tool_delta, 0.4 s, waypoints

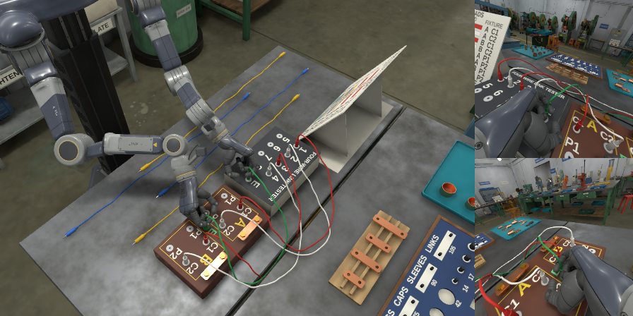R -73 982 559, 68 69 -26, -35 -1 -94, 6, tips 18 32 106, 18 62 108, 6 43 73, -10 41 65, -22 39 59. L 10 956 680, 6 69 -72, -100 1 -7, 7, tips 18 -31 106, 19 -62 107, 7 -44 73, -10 -40 66, -22 -40 59. Base. Camera 1058, 0 78 62, 100 1 0

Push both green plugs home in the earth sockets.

R485503514501499501501t501500500i499500500m499501502r500500500l500500500 L485496513499499499499t500500500i499500501m499500502r500500500l500500500 B500500500
